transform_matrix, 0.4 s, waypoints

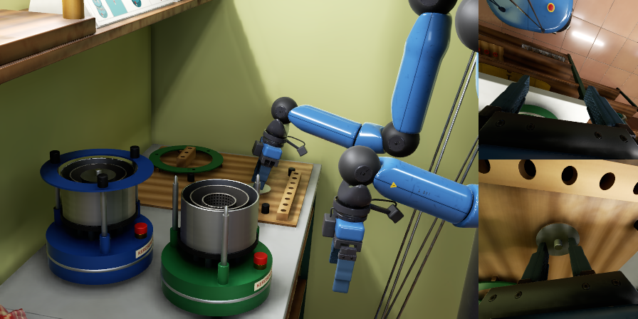R 462 -327 37, 27 5 -96, -17 99 0, 36. L 282 235 100, 6 0 -100, 0 100 0, 94. Base. Camera 429 1271 719, 5 -93 -36, -100 -8 5
right matrix: -0.948 -0.169 0.271 0.462 -0.161 0.986 0.048 -0.327 -0.275 0.002 -0.961 0.037; gripper: 0.036
left matrix: -0.998 0.003 0.058 0.282 0.003 1.000 0.002 0.235 -0.058 0.002 -0.998 0.100; gripper: 0.094
base: 0.000 0.000 0.000

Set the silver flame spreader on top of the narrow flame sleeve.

right matrix: -0.949 -0.160 0.271 0.462 -0.153 0.987 0.046 -0.327 -0.275 0.002 -0.961 0.037; gripper: 0.000
left matrix: -0.998 0.003 0.058 0.281 0.003 1.000 0.002 0.235 -0.058 0.002 -0.998 0.100
